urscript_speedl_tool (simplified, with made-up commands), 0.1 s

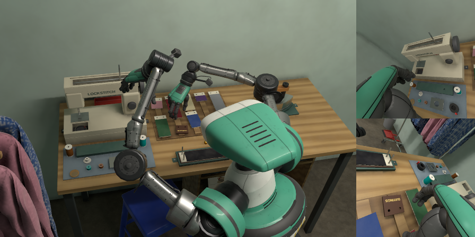R 48 1123 1280, -2 100 0, -61 -2 -79, 61, tips 15 8 125, 24 85 125, 7 85 125, -10 41 66, -21 39 59. L -100 830 1040, 0 100 0, 78 0 -63, 96, tips 15 12 123, 21 -106 124, 4 -106 125, -13 -107 122, -28 -104 102. Base. Camera 1986, 3 67 74, 100 -4 0

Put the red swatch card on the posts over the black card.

right: speedl(in_tool([-0.100, -0.076, 0.019, 0.01, -0.02, 0.50]), a=5)
right: rq_move(93)
right: set_thumb([0.000, 0.000, 0.000])
right: set_index([0.000, 0.000, 0.000])
right: set_middle([0.000, 0.000, 0.000])
right: set_ring([0.000, 0.000, 0.000])
right: set_little([0.000, 0.000, 0.000])
left: speedl(in_tool([0.000, 0.000, 0.000, 0.00, 0.00, 0.00]), a=5)
left: rq_move(0)
left: set_thumb([0.000, 0.000, 0.000])
left: set_index([0.000, 0.000, 0.000])
left: set_middle([0.000, 0.000, 0.000])
left: set_ring([0.000, 0.000, 0.000])
left: set_little([0.000, 0.000, 0.000])
set_base([0.000, 0.000, 0.00])
